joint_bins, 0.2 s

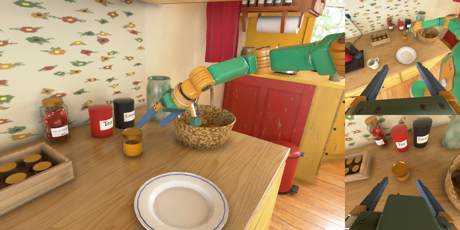R joints 52 75 -67 97 36 -61 98, 451 -439 922, 53 -44 -72, -80 -55 -25, 80. L joints 97 57 -34 121 -59 91 18, 293 78 1213, 31 -67 -67, -89 -45 3, 80. Torso joints 817. Camera 481 205 1203, -13 -92 -36, -99 13 4

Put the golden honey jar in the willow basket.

123 120 122 122 99 131 124 255 128 128 128 128 128 128 128 255 128
